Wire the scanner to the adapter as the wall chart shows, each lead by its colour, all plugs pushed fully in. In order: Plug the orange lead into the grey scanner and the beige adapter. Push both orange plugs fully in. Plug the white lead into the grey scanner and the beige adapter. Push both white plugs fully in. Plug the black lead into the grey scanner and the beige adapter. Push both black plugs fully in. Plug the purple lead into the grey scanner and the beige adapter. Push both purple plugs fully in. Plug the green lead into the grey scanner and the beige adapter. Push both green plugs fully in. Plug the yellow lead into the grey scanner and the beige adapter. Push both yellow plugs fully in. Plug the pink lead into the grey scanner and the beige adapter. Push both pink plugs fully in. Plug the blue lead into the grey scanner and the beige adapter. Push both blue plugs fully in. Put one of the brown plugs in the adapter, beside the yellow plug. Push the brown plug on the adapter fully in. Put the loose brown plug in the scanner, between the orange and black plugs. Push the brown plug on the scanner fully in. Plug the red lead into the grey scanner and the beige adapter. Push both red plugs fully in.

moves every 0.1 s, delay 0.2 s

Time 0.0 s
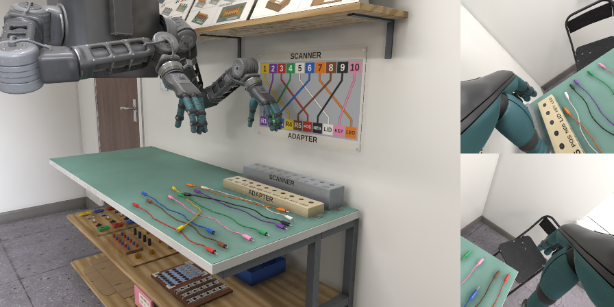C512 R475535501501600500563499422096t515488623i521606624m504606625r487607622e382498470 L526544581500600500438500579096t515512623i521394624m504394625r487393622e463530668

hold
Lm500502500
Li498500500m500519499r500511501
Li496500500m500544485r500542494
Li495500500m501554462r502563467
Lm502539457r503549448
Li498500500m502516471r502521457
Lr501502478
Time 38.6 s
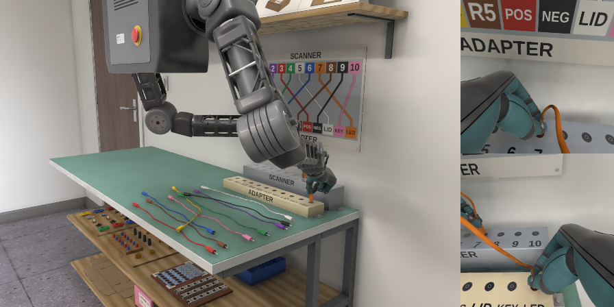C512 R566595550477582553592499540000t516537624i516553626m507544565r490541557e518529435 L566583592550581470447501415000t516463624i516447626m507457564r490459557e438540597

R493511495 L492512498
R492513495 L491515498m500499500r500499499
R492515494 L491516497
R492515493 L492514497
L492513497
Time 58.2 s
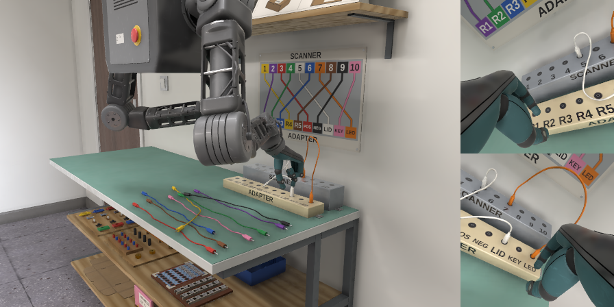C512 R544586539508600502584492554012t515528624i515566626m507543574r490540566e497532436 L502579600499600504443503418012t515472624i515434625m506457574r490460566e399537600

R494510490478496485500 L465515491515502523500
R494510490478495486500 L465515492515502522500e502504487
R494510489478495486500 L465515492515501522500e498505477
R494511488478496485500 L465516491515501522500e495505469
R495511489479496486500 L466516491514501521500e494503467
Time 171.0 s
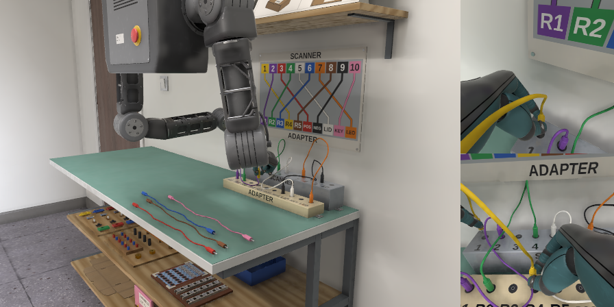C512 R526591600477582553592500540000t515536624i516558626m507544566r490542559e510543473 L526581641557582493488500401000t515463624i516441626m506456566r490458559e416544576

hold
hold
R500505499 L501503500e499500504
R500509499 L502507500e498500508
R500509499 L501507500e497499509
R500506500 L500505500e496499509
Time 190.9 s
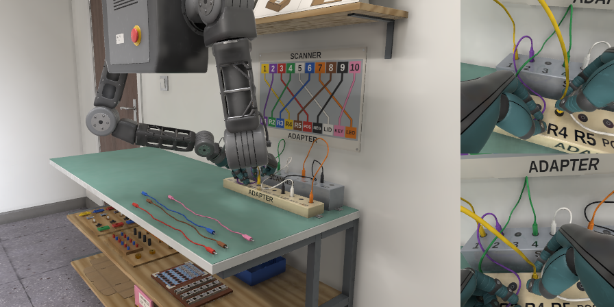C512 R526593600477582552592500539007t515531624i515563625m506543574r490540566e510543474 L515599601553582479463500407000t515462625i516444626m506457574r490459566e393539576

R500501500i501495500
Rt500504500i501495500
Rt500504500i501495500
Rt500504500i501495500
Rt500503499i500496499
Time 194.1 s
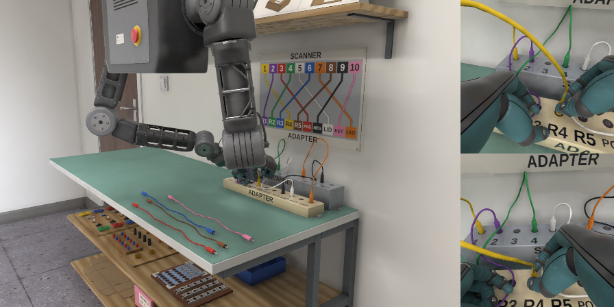C512 R526595599478582553592500539006t515531624i517562625m507544572r490540563e508544474 L515599601553582479463500407013t515471625i515431624m506456574r490459566e393539576

R493477479e503497477 L496485497510506512500i501505501
R489476471498499499500 L488488494512506514500
R486478466494498497500 L480492492513506515500i501504500
R485486460489498494500 L473496490513507516500i500502500
R488494457485498491500 L470499490513507516500
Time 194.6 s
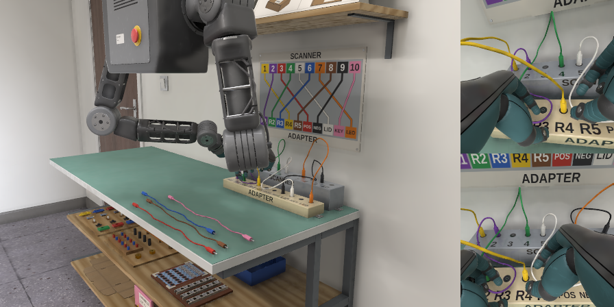C512 R523585588479583551592500539012t515528624i515566625m507543574r490540566e509542464 L511593600534594490455507411012t515472625i515432626m506457574r490459566e393539578

R491500454481497489500 L469500490513507516500e487494501
R492503452479496488500 L469500490513506516500e487494501
R492504452479496488500 L468500490513506516500e488494499
R492505453478497487500 L469500489513507515500e488494498
R492506453478497487500 L469501489513507515500e489494498
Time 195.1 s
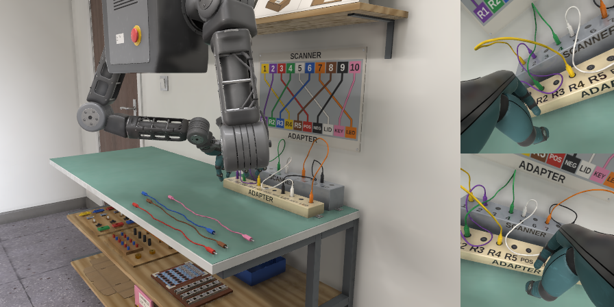C512 R517583560495598518589496545012t515528624i515566625m507543574r490540566e508538448 L491592595502599514440513421012t515472625i515434626m506457574r490459566e385536578

R492507455478497487500 L469501490513506516500e490495497
R493509456477497487500 L469501489513506516500
R493511457477496487500 L468501489513507516500
R492511458477496487500 L467501490513507516500
R493511459477497487500e497499497 L468501490513506516500
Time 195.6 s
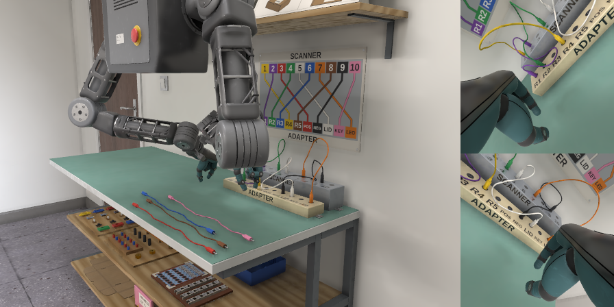C512 R514587537517597482585494552012t515528624i515566625m507543574r490540566e506536443 L475592591480591537428512431012t515472625i515434626m506457574r490459566e380533576

R493512459477497487500e490499495 L468502489513506516500
R493512459478497487500e475496490 L469502489513506515500
R492512460479497488500e467494488 L468502490512506515500
R493511463480497489500e468493490 L470502491511506514500
R496508472485498491500e474494493 L479501494509505511500
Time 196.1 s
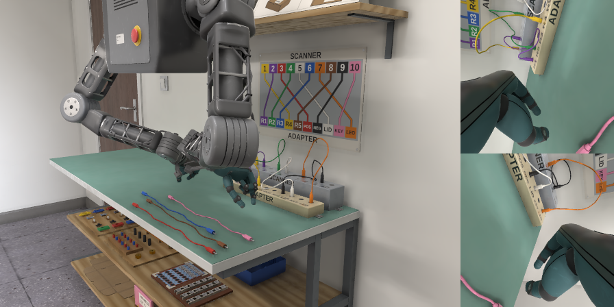C512 R511592513540575448581497559012t515528624i515566625m507543574r490540566e500534439 L457592586463571560418505443012t515472625i515434626m506457574r490459566e375530575

R498505482490499494500e480495495 L487501496506503507500
R499503491495499497500e488498498 L494501498503501503500
hold
L500500500
hold
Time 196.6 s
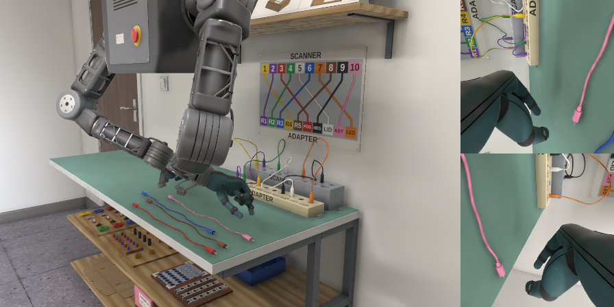C512 R509594501550558435579500562012t515528624i515566625m507543574r490540566e488532435 L448592584458557570414500448012t515472625i515434626m506457574r490459566e372528574

R500502500 L500502500
R501512500500502500500e488500505 L500513500500497500500
R502524499500504499500e482502510 L500524499500495500500
R501530498500505500500 L500531499500495500500
R502530499500504500500 L499531498499496500500
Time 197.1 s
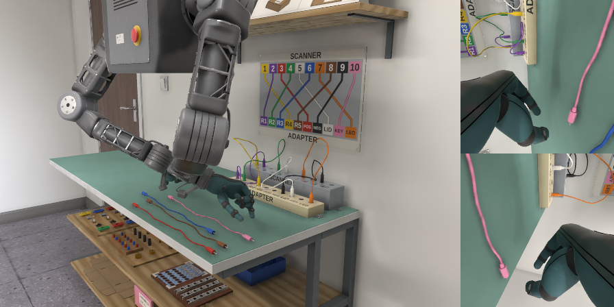C512 R510598501549557434580500560012t515528624i515566625m507543574r490540566e486532436 L448596584456557569416500446012t515472625i515434626m506457574r490459566e373529573

R502523500 L500524499499497500500
R500515500 L500516500
R499508499 L500508500
hold
hold
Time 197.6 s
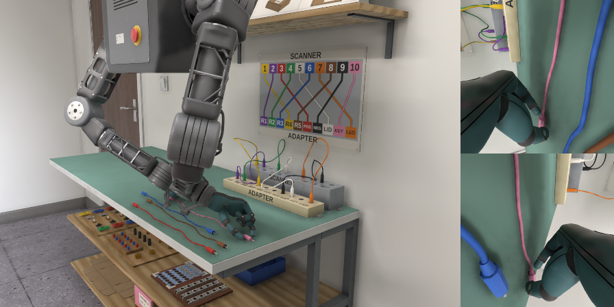C512 R510610501546557432583500556012t515528624i515566625m507543574r490540566e482534442 L448609583452557566419500441012t515472625i515434626m506457574r490459566e380533569

Rt500505500i500495500 L500500502t500495500i500506500
L500500503
R500500500i500495500 Lt500494500i501507500
R500500500t501504500i501494500 Lt500495500i501507500
Rt500504500i501493500 Lt500495500i501507500
Ri501493499 Lt500495500i501508499
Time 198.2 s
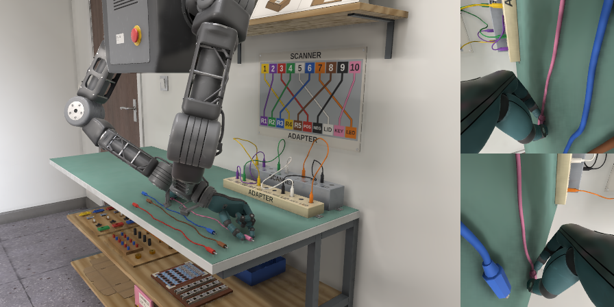C512 R510610501546557432583500557006t515532624i515563626m507543574r490540566e482534442 L448609584452558566419500442004t515467625i515439626m506457574r490459566e380533569

Rt500504500i501491499 Lt500496499i501507498r500500499
Rt501500500i501494499 Lt501491497i502511496m500500498r500500498
Rt501505498i502492497m500500499r500500499 Lt502487495i503514494m500500497r500500497
R499500499t501510496i502488495m500500497r500500497 L499500499t501490496i502511496m500500497r500500497
R498497500502500501500t501513496i502486495 L501496498498501499500t501490496i502512496m500500497r500500497
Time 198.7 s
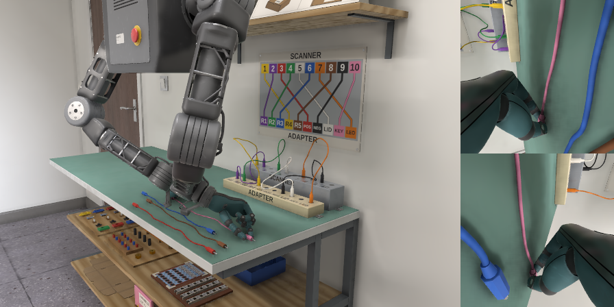C512 R510610501547557432582500557001t515535625i516559627m507543574r490540566e482534442 L448609584452558566419500442000t515465625i516442626m506457574r490459566e380533569

R499491502504501502500t501510497i502489496m500500497r500500497 L504490496496501498500t501489496i502513495m500500497r500500497
R504484508507501504500t500506498i501493498m500500497r500500497 L514482495492502496500t501492498i501509497m500500497r500500497
R510478514510501505500t500505498i501494498m500500497r500500497 L525476493488502495500t501494498i501507498m500500497r500499497
R519474518512502506500m500500497r500501498 L535473492486503494500i501506498m500500497e501501505
R526474521513502506500m500500497 L542473492485503493500t501493498
